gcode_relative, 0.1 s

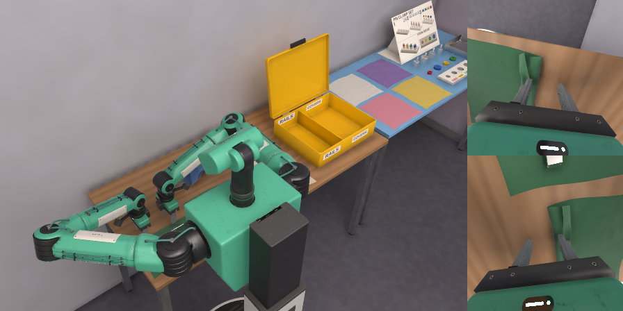R 477 64 39, 0 0 -100, -100 0 0, 54. L 475 199 40, 1 -1 -100, 100 0 1, 54. Base. Camera -689 591 1519, 59 -44 -67, -61 -79 -1

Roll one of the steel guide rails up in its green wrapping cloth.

T1 G91 G1 X-6.2 Y-0.3 Z-0.2
T2 G91 G1 X-7.4 Y0.2 Z-0.3
